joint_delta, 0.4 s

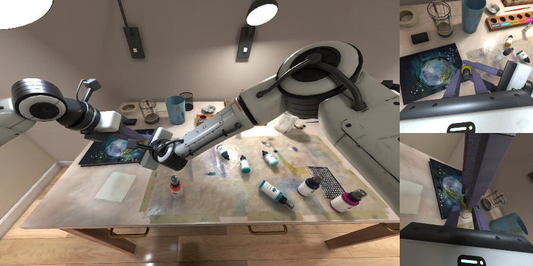R joints 106 -9 -128 93 14 -41 -95, 536 212 77, 66 61 -45, 74 -41 53, 32. L joints 63 60 -52 120 71 -80 -135, 510 221 121, 47 -24 -85, -18 -97 18, 31. Torso joints 264. Base. Head -2 42. Camera 154 -3 460, 74 -3 -67, -3 -100 0

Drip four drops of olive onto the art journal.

R500500500500500500500492 L500499500500499499501488 B500500500 E500500
